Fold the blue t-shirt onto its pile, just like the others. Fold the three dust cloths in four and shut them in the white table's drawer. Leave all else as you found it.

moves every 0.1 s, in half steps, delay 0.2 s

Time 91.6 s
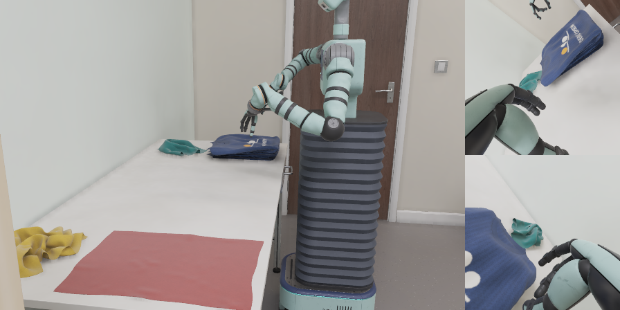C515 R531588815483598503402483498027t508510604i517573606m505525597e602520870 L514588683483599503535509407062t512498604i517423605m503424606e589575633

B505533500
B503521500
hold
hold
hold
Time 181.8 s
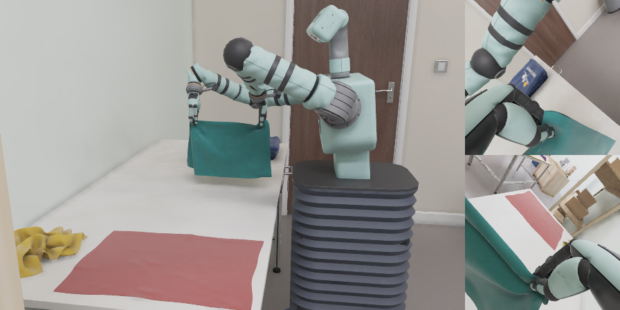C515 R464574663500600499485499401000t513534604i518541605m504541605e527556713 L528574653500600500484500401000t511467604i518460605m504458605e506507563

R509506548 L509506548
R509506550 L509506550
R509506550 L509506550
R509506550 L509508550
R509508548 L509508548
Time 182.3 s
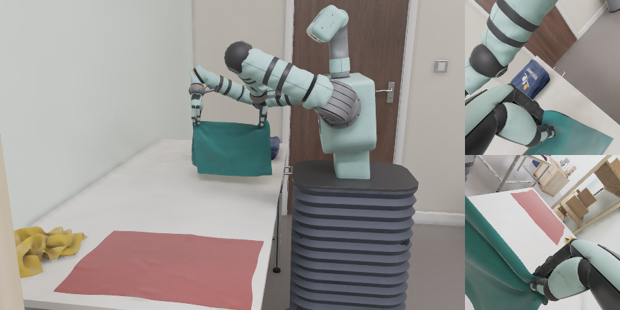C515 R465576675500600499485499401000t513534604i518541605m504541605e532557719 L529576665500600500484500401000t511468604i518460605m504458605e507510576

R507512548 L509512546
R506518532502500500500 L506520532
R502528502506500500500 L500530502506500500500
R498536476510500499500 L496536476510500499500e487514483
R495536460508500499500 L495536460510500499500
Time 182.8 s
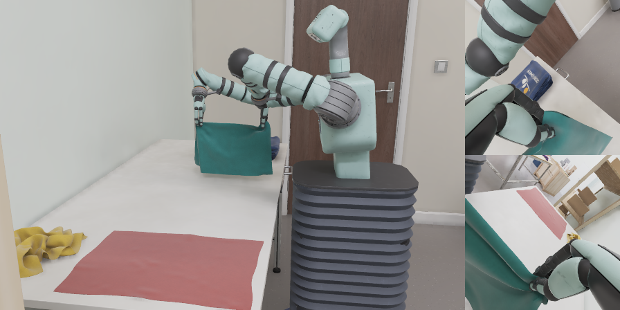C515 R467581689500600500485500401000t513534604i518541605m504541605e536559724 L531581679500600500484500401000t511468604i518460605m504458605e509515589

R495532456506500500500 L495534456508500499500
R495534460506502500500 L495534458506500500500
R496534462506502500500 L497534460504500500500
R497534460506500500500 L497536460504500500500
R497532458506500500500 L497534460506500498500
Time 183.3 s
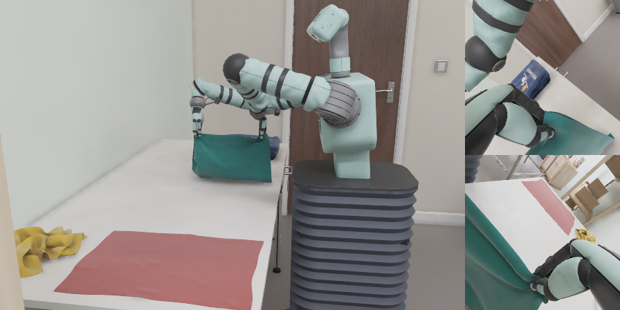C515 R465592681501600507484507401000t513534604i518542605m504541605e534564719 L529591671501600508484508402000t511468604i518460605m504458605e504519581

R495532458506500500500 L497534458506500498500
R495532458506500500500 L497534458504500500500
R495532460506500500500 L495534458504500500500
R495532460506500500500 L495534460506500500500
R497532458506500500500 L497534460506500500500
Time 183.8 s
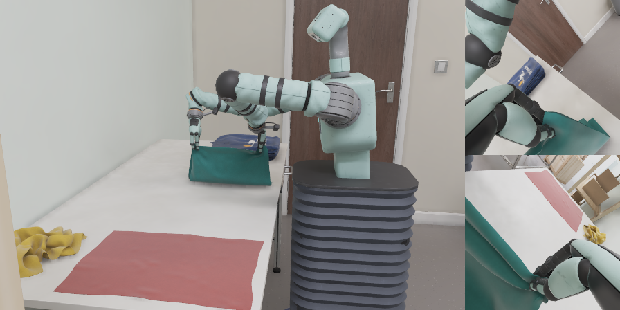C515 R464602670502599512485512402000t513534604i518542605m504541605e531568712 L528602660502599512484513402000t511468604i518460605m504458605e499531569

R495532458506500500500 L495534458506500498500
R495532460506500500500 L495534458506500498500
R497532460506500500500 L497534460506500500500
R497532460508500499500 L497534460506500500500
R495532460508500499500 L495534458506500500500
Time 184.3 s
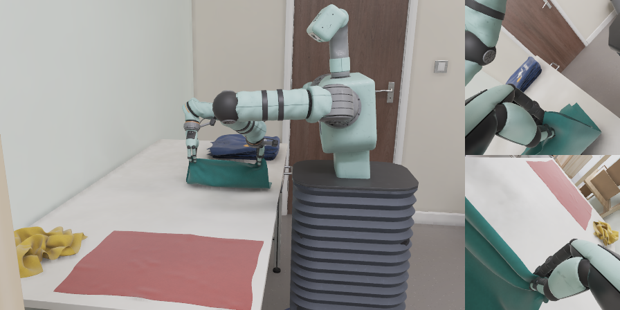C515 R462612660503598518485518403000t513534604i518542605m504541605e528572703 L526612649503598518484519403000t511468604i518460605m504458605e498545555

R495532458506500502500 L495534458506500500500
R495532458506500502500 L495534460508500497500
R495532460508500499500 L495532460508500497500
R495532460508500499500 L495532460506500500500
R498532462508500499500 L495534460506500500500
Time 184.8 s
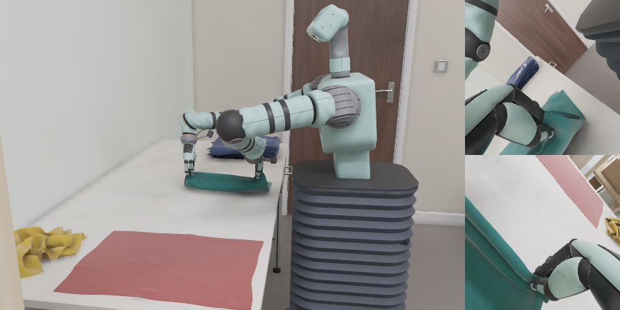C515 R460622649504597524485525404000t513535604i518542605m504541605e525574692 L524622638504597525484525404000t511468604i518460605m504458605e501556541

R498528462506500502500 L496532462506500500500
R498524466504500502500 L496526466504500500500
R498518470 L498520470502500500500
R498512474 L498514476
R501508482 L499510482
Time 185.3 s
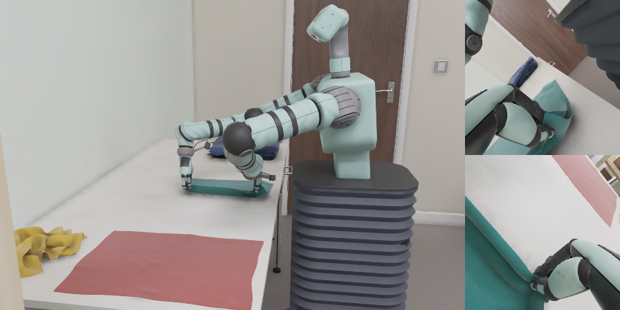C515 R458632638505595530485531406000t513535604i518542605m504541605e523574678 L523631628505595530484531406000t511468604i518460605m504458605e506561530

R501504490 L501504490
R502500496 L502502496
hold
R504496500
hold
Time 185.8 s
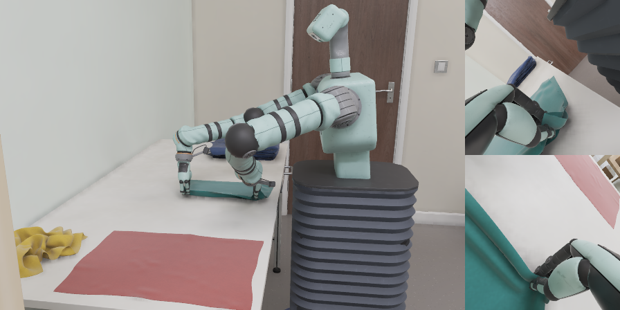C515 R457635633504595530485531406000t513535604i518542605m504541605e522572671 L522634623505595531484531406000t511468604i518460605m504458605e507561527

hold
hold
hold
R506494506 L502496502
L502496504
hold
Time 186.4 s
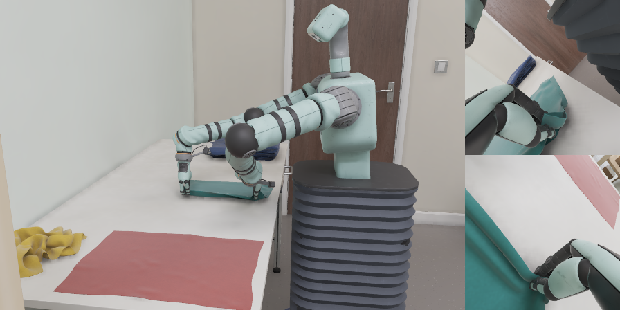C515 R457634633504595530485531406000t513535604i518542605m504541605e522572670 L522634623505595530484531406000t511468604i518460605m504458605e507561527

R504496502
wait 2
R504494502t505536477i497474484m501487492 L502496500t507463477i497524485m501513492
R504492500t503522488i498487492m500497496 L502494498t504479490i499508495m500500498
R504490500t500498499i500508501m500511500 L502492498t502509501i500482502m500483501
R504488500t500483501i500518501m500515500 L502490498t502527501i501467501m500473501
R504488500t499480501i498519499m500517500 L502490498t502531500i499469500m500475500
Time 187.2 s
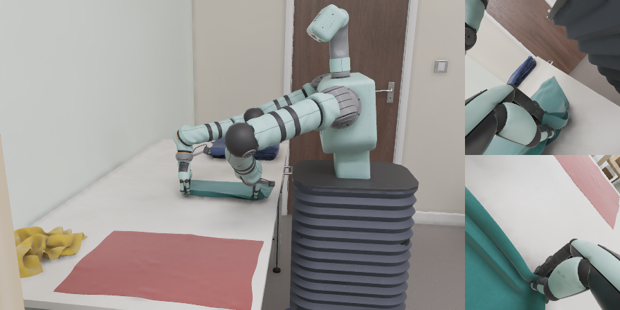C515 R458634633504595530485531406000t513535604i518542605m503542605e522573672 L522634623505595530484531406000t511468604i518460605m503457605e507560527

R506488498i499514499m500512500 L502490498t501521499m500483499
R506490498t500493500i499505499 L502490498t500508499i499494499
R504490500t500499500 L502490500m500497500
R504488500i500499500 L502490500
R504488500 L502490498
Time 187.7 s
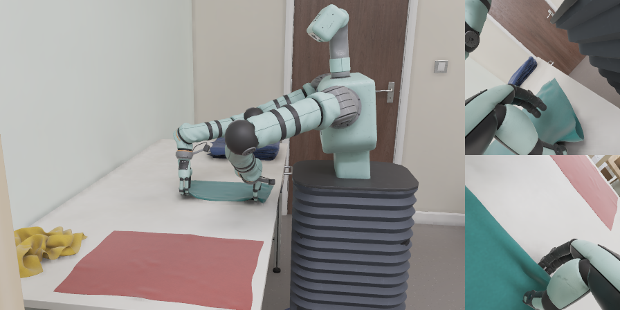C515 R458632633504595531485531406032t512517604i518562605m503561605e522572672 L522632622505595530484531406055t513495604i518427605m503427605e507559526

R504490498m500499500 L504490498
R504490498 L504490498
R504490500 L502490498
R504490502 L500492498
R508486503498502500500 L500490498500498500500
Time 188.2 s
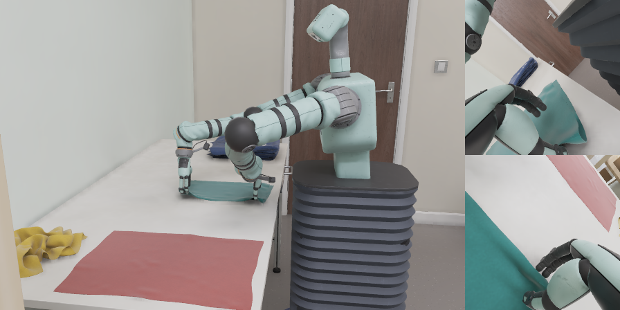C515 R458630632504595530485531406031t513517604i518561605m503561605e522572673 L522630621505595531484531406056t513495604i518427605m503427605e507557525

R510478507496502500500 L502484498498494498500
R517464515492504503500 L502474496496490498500
R525450522490506503500 L495462492494488498500
R534438538486508503500 L491452489492484497500
R543432553484512505500 L487448483492480497500
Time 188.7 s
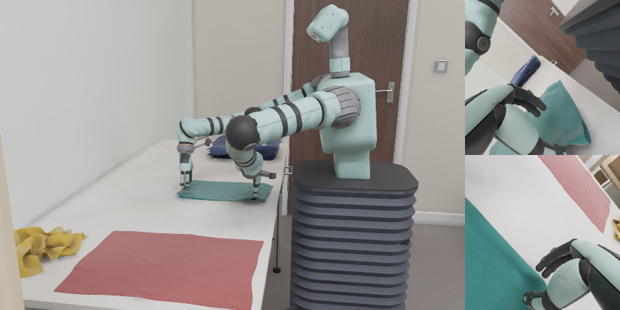C515 R460625633504596527483528405031t513517604i518561605m503561605e523573680 L521626620504596529489530405056t513495604i518427605m503427605e508555523

R554442567484520505500 L485458483492476497500
R563454576486528505500 L483472487490474497500
R565466584490530505500 L485480489490476499500
R566476586492530503500 L487484489492476499500e504494494
R566480586492528503500 L487486489492476499500e502494496
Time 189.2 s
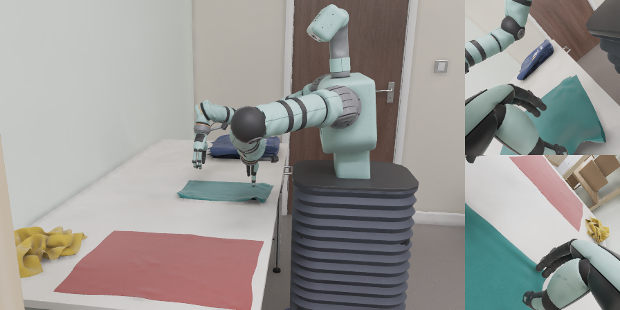C515 R472610648501599515467514407031t512517604i518561605m503561605e533577708 L517615615503598522510522403056t513495604i518427605m503427605e511549516

R566480588492528503500 L485484489492478499500e502494498
R566480588492530503500 L485484489492478499500
R566482586492528503500 L485486489492478501500
R566480586494528502500e602482558 L483488487492478501500
R566480586494528502500e607478549 L483488487492476499500
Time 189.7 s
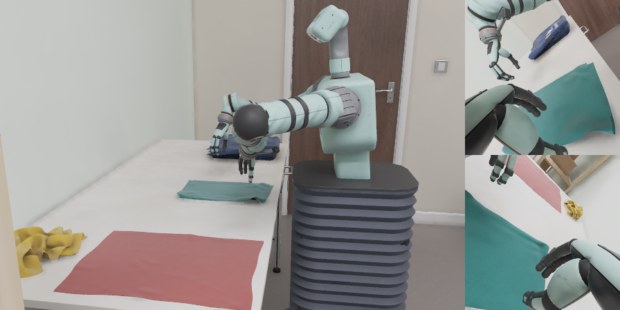C515 R490604672499600507441505419031t512517604i518561605m503561605e556578733 L512612612501599514531513406056t513495604i518427605m503427605e512547514

R566482586492528505500 L483488487492476499500
R566482586492530505500 L483488487492478499500
R566482586494530502500e618460523 L483488487490478501500
R569484584494528504500e621472506 L483490487490478501500
R573490579494528506500e624490490 L483490487492476499500
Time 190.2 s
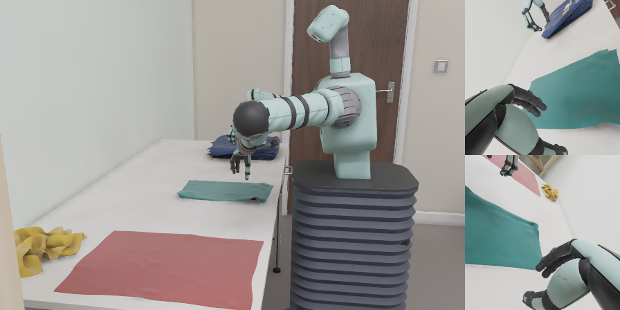C515 R507599695495600500422496438031t512517604i518561605m503561605e588569747 L507609608500600507552506415056t513495604i518427605m503427605e512545515

R575494577494528506500e623510474 L485490487494476498500
R581498573499528508500e621528456 L483492487496478500500
R587504569503528510500e618538440 L481492485498478500500
R590508566503528512500 L483492483500478502500
R590510562503528512500 L483494483500478502500
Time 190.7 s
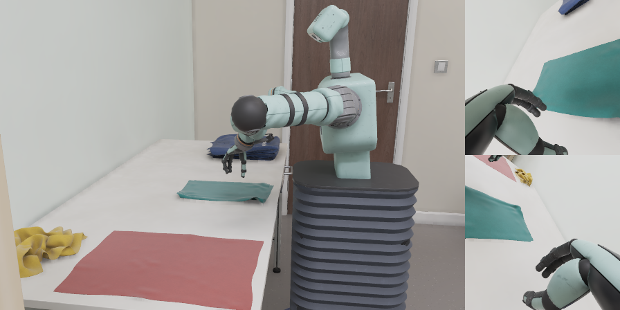C515 R527598717488599496409487461031t512518604i518561605m503561605e623570742 L502607605500600500569500428056t513495604i518427605m503427605e511542516

R592512560503528510500 L483496485500478500500
R592514560503526510500 L483498487500478500500
R592514560503526512500 L485498487500478500500
R592514560503528512500e550526403 L485498487500478500500
R592518560503528512500e534528408 L487498489500478502500
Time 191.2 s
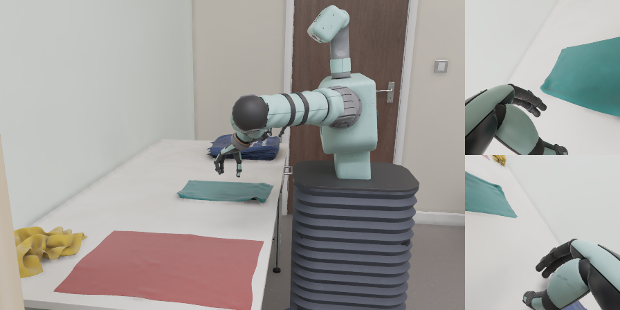C515 R551601734476597502404477485031t512518604i518561605m503561605e651579719 L497606601500600500583500444056t513495604i518427605m503427605e511542516

R590526562501528512500e523528416 L489498491500478502500
R580538563501526514500 L489498491500480500500
R570552564503524514500 L489496491498482500500
R554568563503518512500 L489496491
R540580560503510510500 L492498493
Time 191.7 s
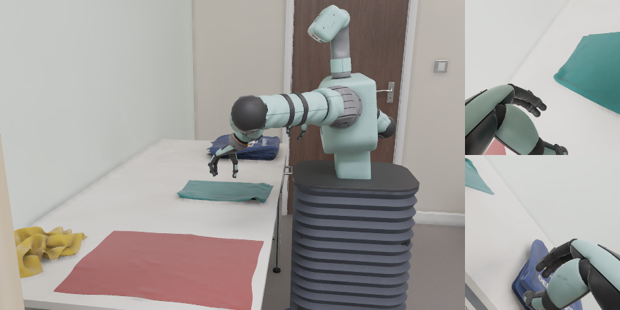C515 R574608752465593510407464508031t512518604i518561605m503561605e660587696 L493606598500600501593500463056t513495604i518427605m503427605e510542517

R527586552505508510500 L496498494500500500500
R519584547505508510500
R512572537503506508500 L500496498
R510558529502504506500
R507538520502504502500 L500498498
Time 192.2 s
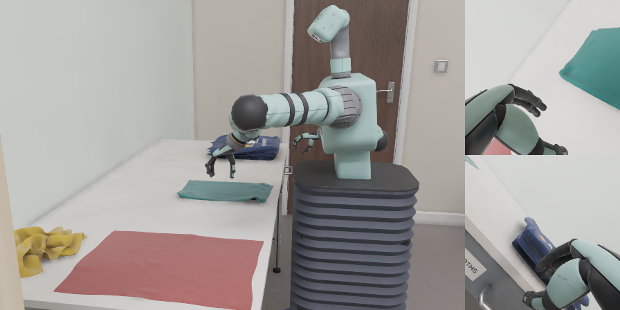C515 R583629767456588516413453516031t512518604i518561605m503561605e650600692 L491606597500600500594500467056t513495604i518427605m503427605e511542517

R505520510502504500500
R504508504
hold
R502498498500500500500
hold
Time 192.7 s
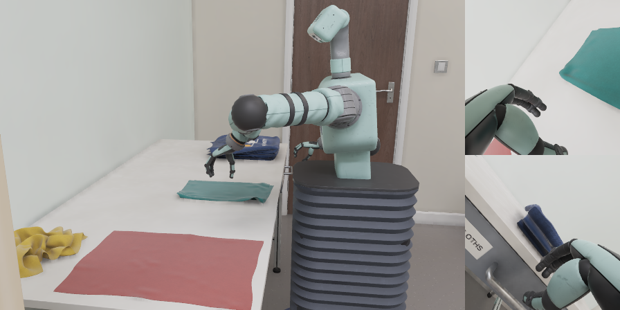C515 R584639772453587519415451518031t512518604i518561605m503561605e644604694 L491606597500600500594500467056t513495604i518427605m503427605e511542517

hold
hold
R500496498 L502496498
R498496498 L502496496
hold
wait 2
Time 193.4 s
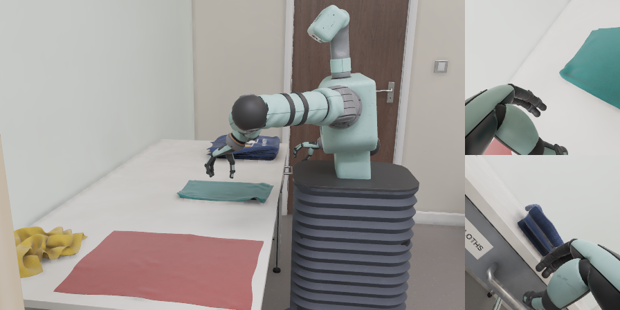C515 R584639772454587518415451518031t512518604i518561605m503561605e644604694 L491606596500600500594500467056t513495604i518427605m503427605e511542516

R500498498
R500500500
R498504502
R496508502
R494512502
R494516504
R492518505
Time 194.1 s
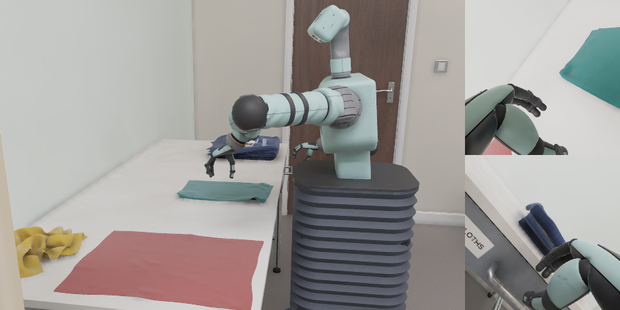C515 R583641773453587518415450517031t512518604i518561605m503561605e642605694 L491606596500600500594500467056t513495604i518427605m503427605e511542516

R492518505
R492518506
R490518505
R490518505
R492518505
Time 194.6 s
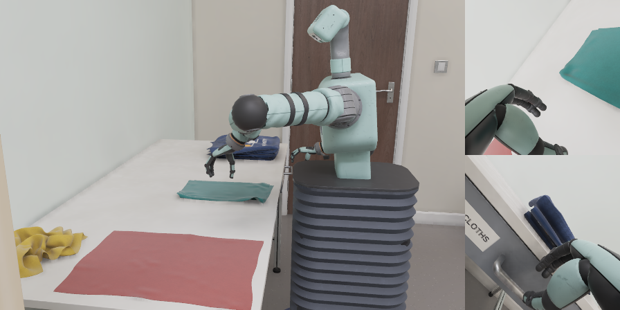C515 R580646774453587518415450517031t512518604i518561605m503561605e638607696 L491606596500600500594500467056t513495604i518427605m503427605e511542516

R492518505
R492518505
R490518503
R490518503
R490518505
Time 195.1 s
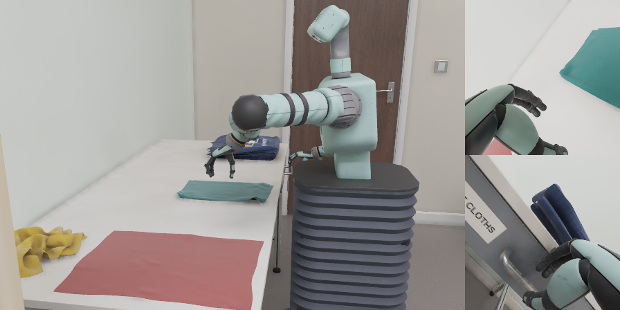C515 R578653776453587518415450517031t512518604i518561605m503561605e634609698 L491606596500600500594500467056t513495604i518427605m503427605e511542516

R490516505
R492512503
R496508500
R498504500
R498502500
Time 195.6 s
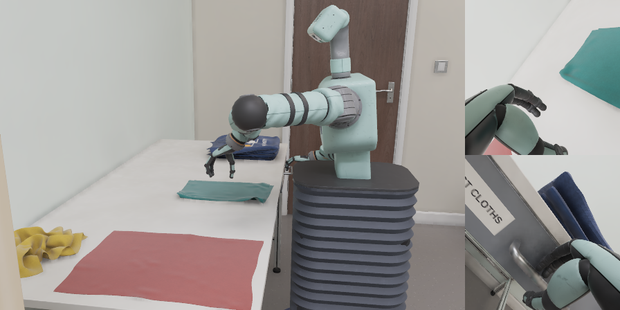C515 R574658777453586518415450517031t512518604i518561605m503561605e629611700 L491606596500600500594500467056t513495604i518427605m503427605e511542516

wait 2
Rt500502500i500498500m500498500
Rt500504500i500496500m500496500
Ri500496500
Rt500504500i500496500m500496500
Rt500503500i500496500m500496500
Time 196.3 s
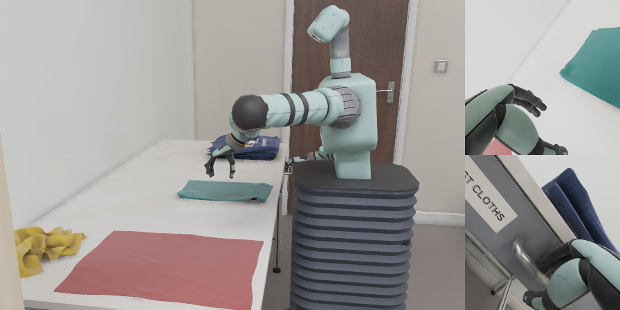C515 R574659777454587518415451518027t513519604i518559605m503559605e628611701 L491606596500600500594500467056t513495604i518427605m503427605e511542516

Rt500503500i500496500
Rt500503500i500496500m500496500
Rt500503500i500496500m500496500
Rt500504500i500496500m500496500
Rt500504500i500496500m500496500
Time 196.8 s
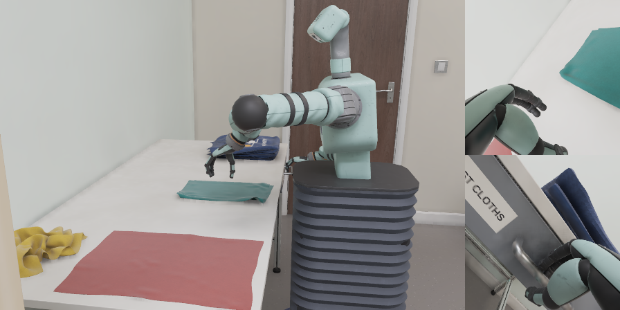C515 R574659777454587518415451518017t513524604i517553605m503553605e629611701 L491606596500600500594500467056t513495604i518427605m503427605e511542516

Rt500504500i500495500m500496500
Rt500504500i500495500m500496500
Rt500504500i500495500m500496500
Rt500504500i500495500m500496500
Rt500504500m500496500
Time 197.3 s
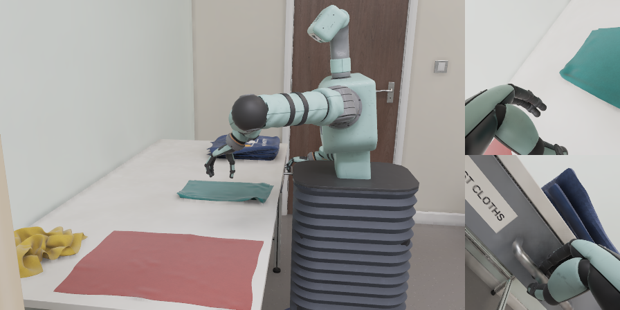C515 R574659777454587518415451518005t513529604i517547605m503547605e629611701 L491606596500600500594500467056t513495604i518427605m503427605e511542516

Rt500504500i500499499
Rt500506498i499492497m500499499
Rt502522490i498483492m501495497
Rt505534479i498475486m501490494
Rt506535476i497473484m501490494
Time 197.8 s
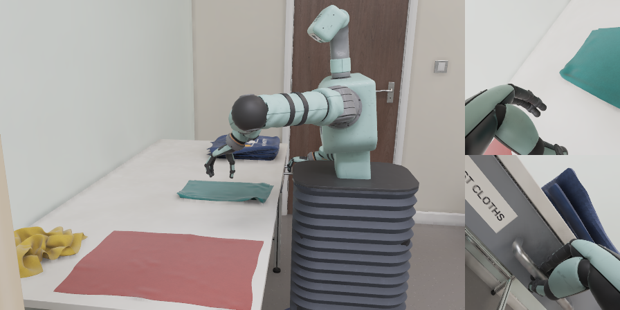C515 R574659777454587518415451518000t513533605i517543605m503542605e629611701 L491606596500600500594500467056t513495604i518427605m503427605e511542516

Rm501491494
Rt506533478i497473484m501492495
Ri497472483
hold
hold
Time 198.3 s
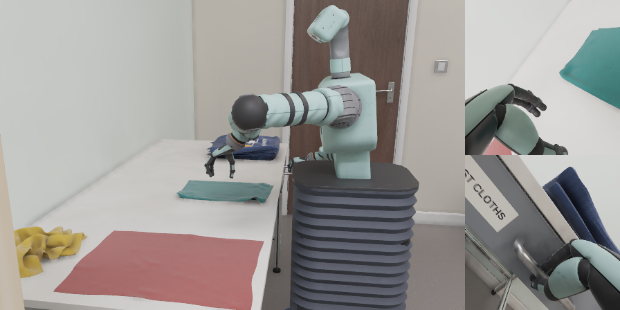C515 R574660777454587518415451518000t513537603i518542605m503538602e628611701 L491606596500600500594500467056t513495604i518427605m503427605e511542516

hold
R504492498
R504490498
R504488498
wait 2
R506488496
R508488495
R512488495
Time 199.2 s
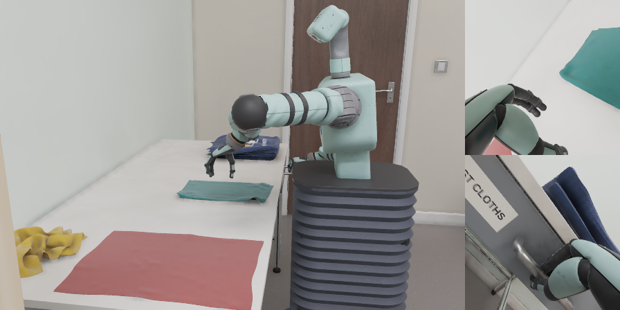C515 R574660777453587518415451518000t513536603i518542605m504537602e628611700 L491606597500600500594500467056t513495604i518427605m503427605e511542516

R516488495 L502498496
R522490495
R526490494
R530490492
R532490492
